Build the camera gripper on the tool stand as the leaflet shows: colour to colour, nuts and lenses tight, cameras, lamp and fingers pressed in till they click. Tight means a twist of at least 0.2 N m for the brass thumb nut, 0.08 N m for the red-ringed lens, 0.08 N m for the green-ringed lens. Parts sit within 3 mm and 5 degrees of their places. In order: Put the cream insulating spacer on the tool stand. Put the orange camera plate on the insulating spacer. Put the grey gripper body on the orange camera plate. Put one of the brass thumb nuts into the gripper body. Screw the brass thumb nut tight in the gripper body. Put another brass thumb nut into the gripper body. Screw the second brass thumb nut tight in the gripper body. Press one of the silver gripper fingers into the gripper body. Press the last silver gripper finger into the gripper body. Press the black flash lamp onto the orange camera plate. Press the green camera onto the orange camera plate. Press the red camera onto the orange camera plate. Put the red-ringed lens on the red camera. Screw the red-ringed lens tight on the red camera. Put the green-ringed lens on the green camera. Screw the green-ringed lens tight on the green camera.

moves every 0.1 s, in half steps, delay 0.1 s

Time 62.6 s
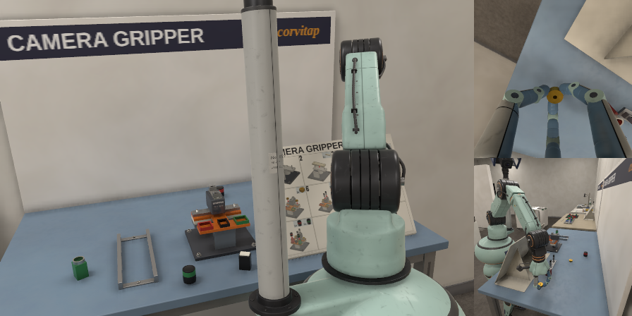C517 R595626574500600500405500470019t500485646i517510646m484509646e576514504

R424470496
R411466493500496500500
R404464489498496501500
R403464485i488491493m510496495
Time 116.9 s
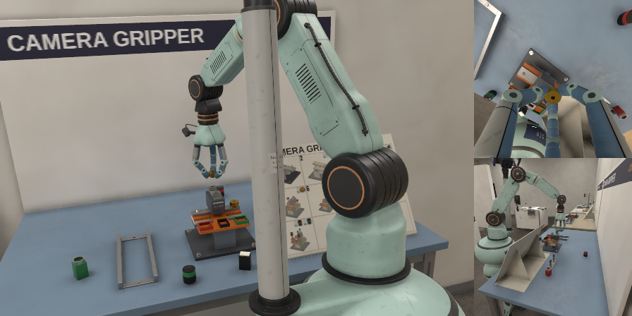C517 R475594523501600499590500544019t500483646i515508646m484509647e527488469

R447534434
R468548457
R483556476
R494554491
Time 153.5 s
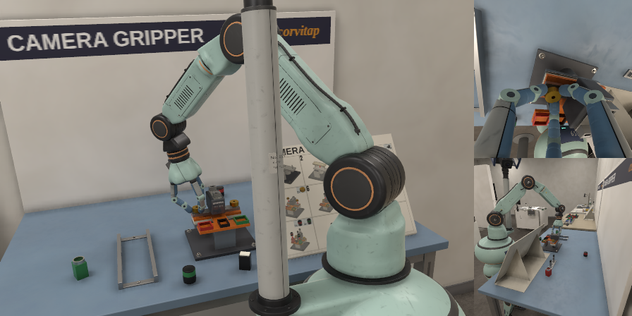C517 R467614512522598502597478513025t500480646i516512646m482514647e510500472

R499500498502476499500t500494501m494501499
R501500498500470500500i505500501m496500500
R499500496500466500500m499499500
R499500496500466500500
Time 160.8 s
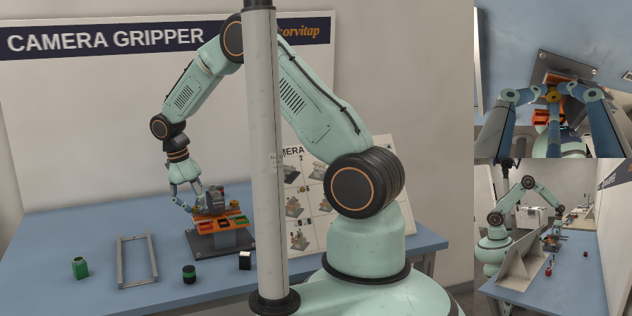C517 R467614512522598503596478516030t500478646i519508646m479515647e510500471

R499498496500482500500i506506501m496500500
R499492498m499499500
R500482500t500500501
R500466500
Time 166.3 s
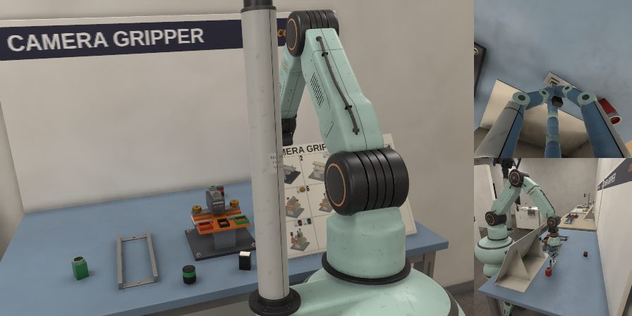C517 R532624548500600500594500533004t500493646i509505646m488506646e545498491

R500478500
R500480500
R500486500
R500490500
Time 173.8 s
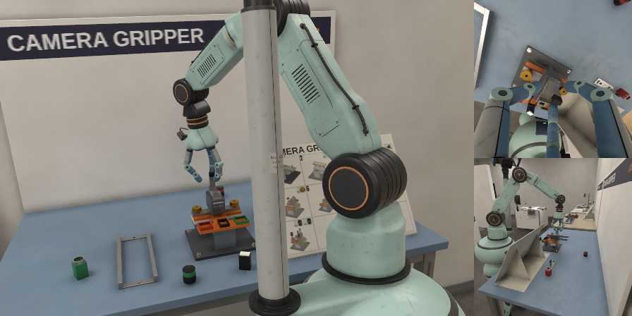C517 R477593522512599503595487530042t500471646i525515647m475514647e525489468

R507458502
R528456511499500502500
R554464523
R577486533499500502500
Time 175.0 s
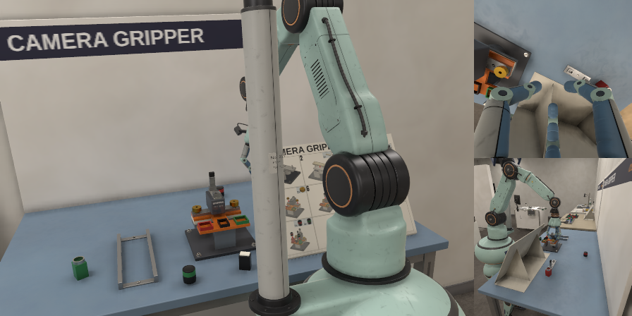C517 R521599541504600501596496529042t500471646i525515647m475514647e544486475

R584546533499500502500
R580544534499500502500
R573540532501500504500
R565536526
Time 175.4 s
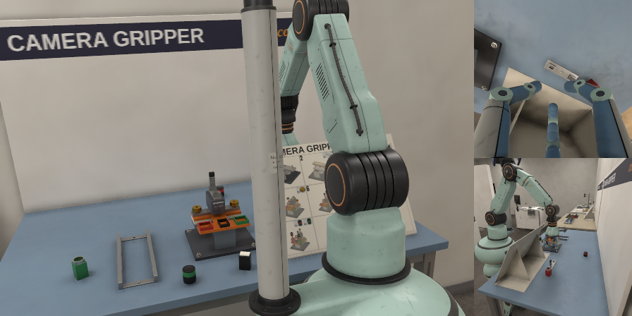C517 R538609549501600500596499529042t500471646i525515647m475514647e549491483

R553532521501502502500
R540530516
R528526513500500500500
R516520506
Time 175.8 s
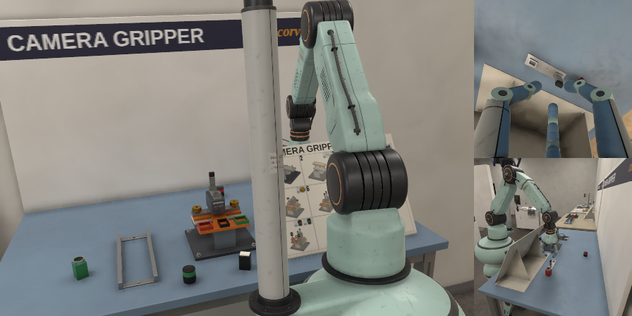C517 R548616553500600500596500529042t500471646i525515647m475514647e553495489

R507514502
hold
hold
hold
R501508502t500504500i496497500m505497500
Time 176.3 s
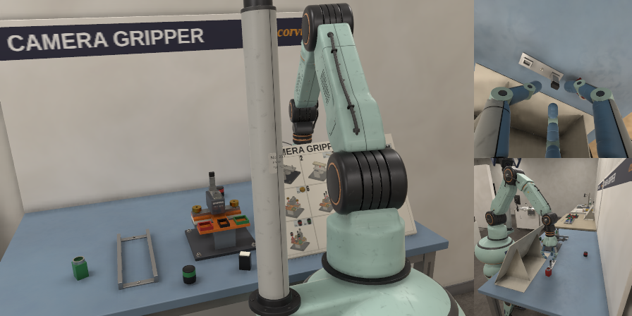C517 R548617553500600500596500529042t500471646i525515647m475514647e554496490

R501516504
R501526504i496497500m505497500
R501532504t500504501i495497500m505497500
R501532502t500504501m505497500
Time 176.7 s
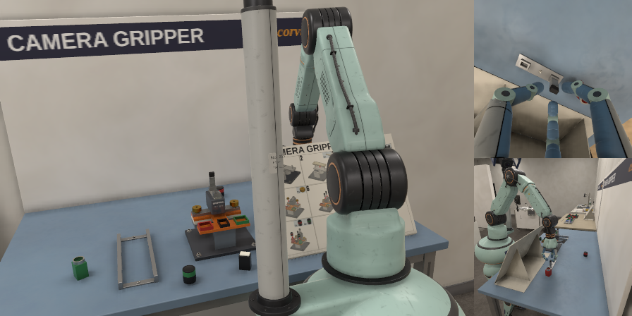C517 R549623554500600500596500529031t500475646i521512647m480511647e553498493

R500526500t500504500i495498500m505497500
R500518500t500506500i495497500m505497500
R500510500t500506500i495497500m505497500
Rt500505500i495497500m505497500
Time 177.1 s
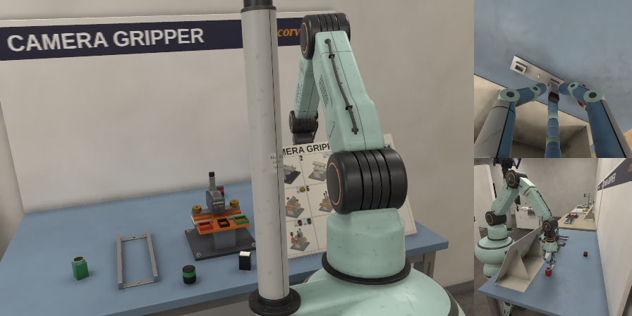C517 R549627554500600500596500529018t500482647i515509647m486508647e553501495

Rt500506500i495497500m505497500
Rt500506500i495497500m506497500
Rt500506499i499500499m502499499
Rt500502499i496498498m504498498
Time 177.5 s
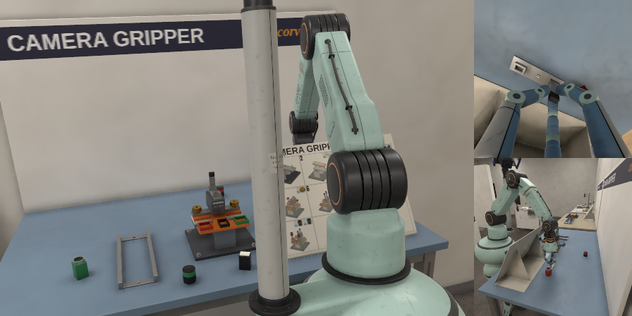C517 R549627554500600500596500529010t500487647i512507648m489506648e553501495

Rt500505497i491495495m509495494
Rt500508496i486492493m514492492
Rt500509495i486492492m515492491
Rt500509495
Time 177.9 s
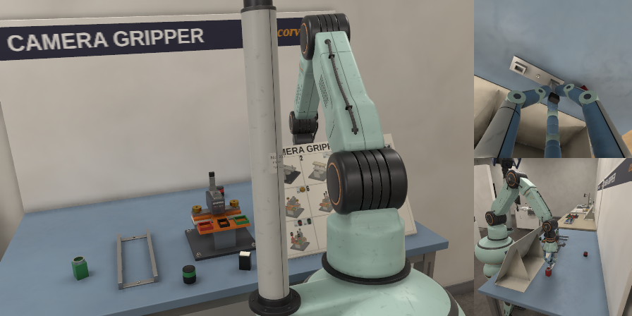C517 R549627554500600500596500529008t500488647i511506647m490505647e553501495

hold
hold
hold
R500498500
R500494500
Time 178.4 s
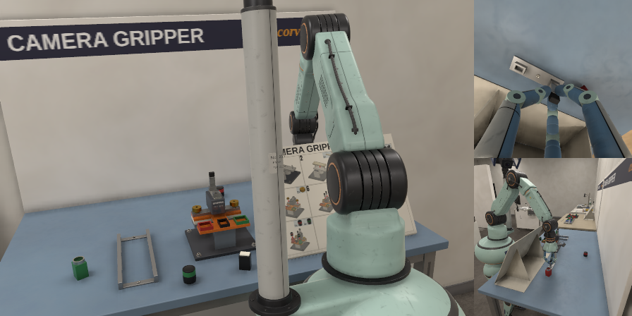C517 R549627554500600500596500529007t500488646i511506647m490505647e553501495

R500490500
R500486500
R500482500
R500478500
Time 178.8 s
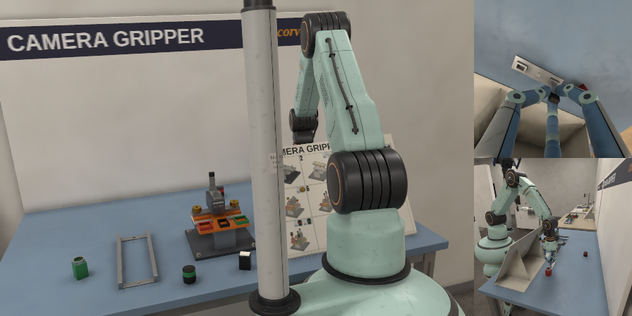C517 R549624554500600500596500529007t500488646i511506647m490505647e553499493

R500478500
R500480500i486494493m514494492
R500484500
R500490500
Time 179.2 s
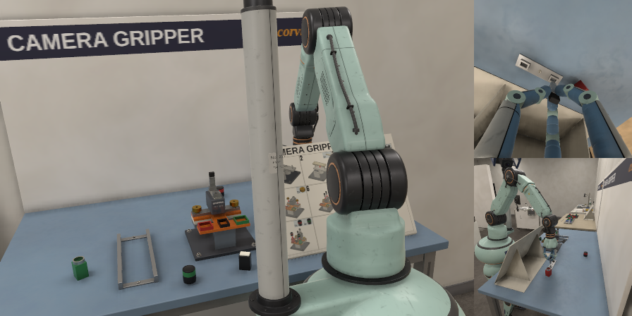C517 R549620554500600500596500529007t500488646i511506647m490505647e554497491

R500496500
hold
hold
R494494502
R488488501
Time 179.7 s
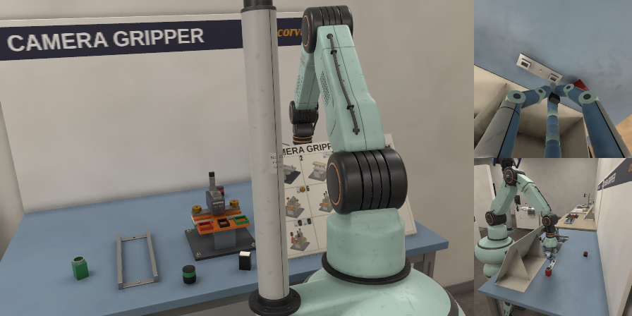C517 R548619554500600500596500529007t500488646i511506647m490505647e553497491

R475482500
R461478500
R442472499
R427468497t500508496i486493492m515495492
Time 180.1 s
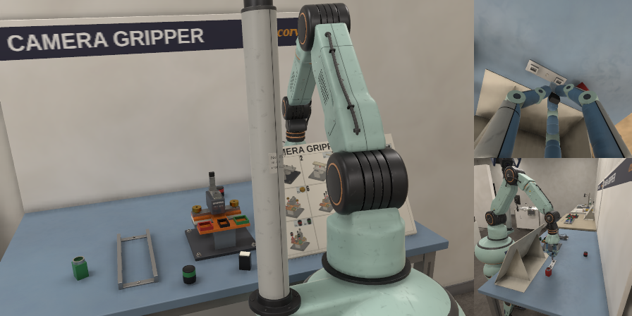C517 R540614554500600500596500528007t500488646i511506647m490505647e550495488

R414462490
R409458485
R409456479501498502500
R411456470
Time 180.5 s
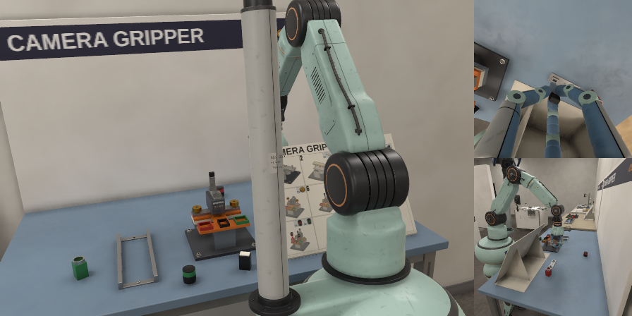C517 R520605550500600500596500529007t500488646i511506647m490505647e543492483

R415454463
R417452454
R423454446498500501500
R428454439
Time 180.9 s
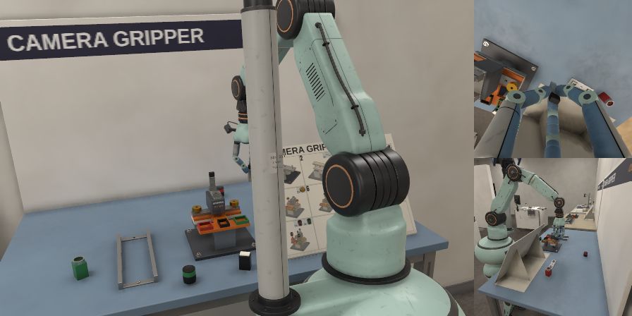C517 R503595540500600500596500530007t500488646i511506647m490505647e538487475

R434454433
R441458427
R449470427
R453482426
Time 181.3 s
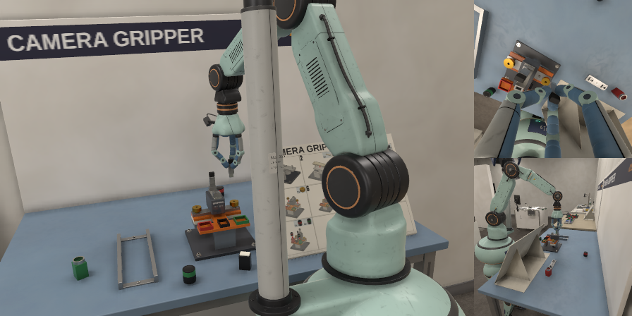C517 R490586525500600500596500530007t500488646i511506647m490505647e537482464

R463498433
R472510441
R481518453i485494491
R487518468
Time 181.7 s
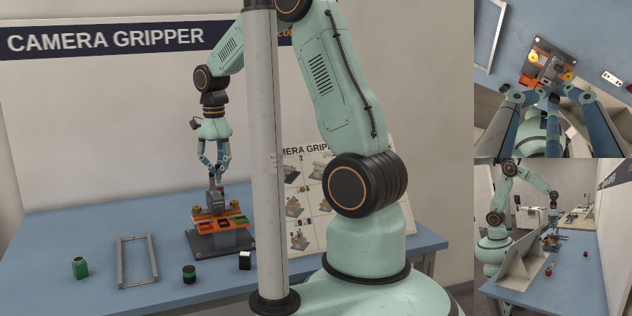C517 R483587512500600500596500530007t500488646i511506647m490505647e536480459

R493516483
R498514494
hold
R500502500
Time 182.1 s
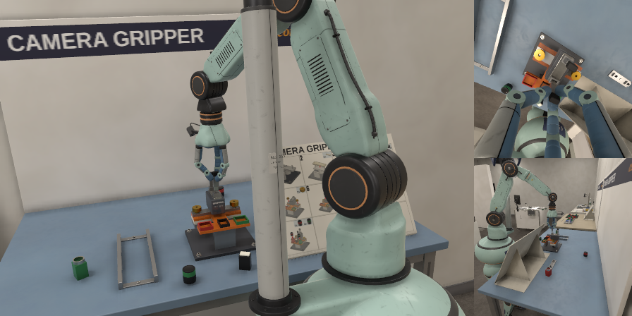C517 R482590509500600500596500530007t500488646i511506646m490505647e535481459

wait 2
R500504500
R500510500
R500512500502500499500
R500510500
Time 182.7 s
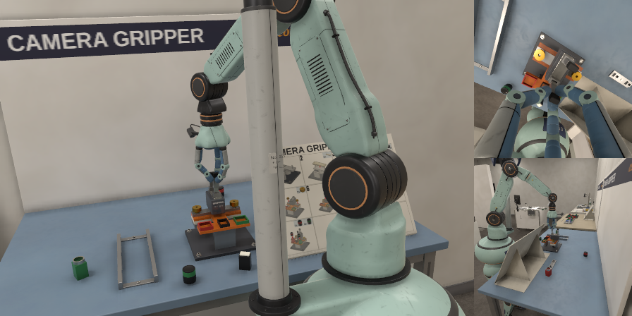C517 R482592509500600500596500530007t500488646i511506646m490505647e535481460

R500508500
R500506500
hold
hold
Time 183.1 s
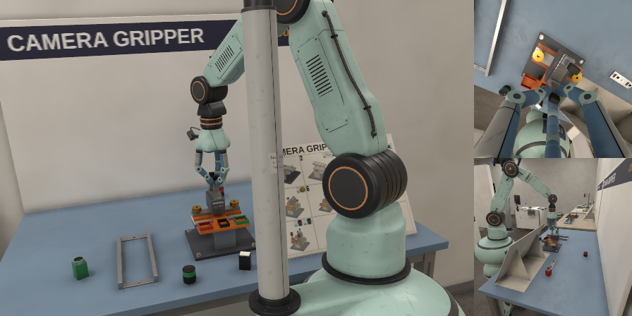C517 R482593509500600500596500530007t500488646i511506646m490505647e534481460

hold
R500504500t500515492i476489485m524490484
R500510500t500524484i466483472m534484471
R500510500t500527482i463481467m537482466
R500508500i464481466m537481465
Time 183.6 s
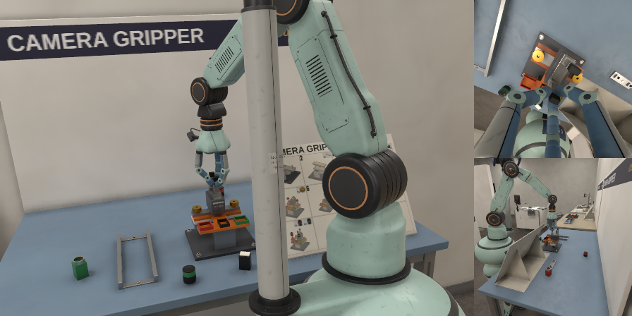C517 R482595509500600500596500530005t500490645i510506646m491505646e534482461

R500508500
R500510500m537482466
R500514500i464481467
R500516500
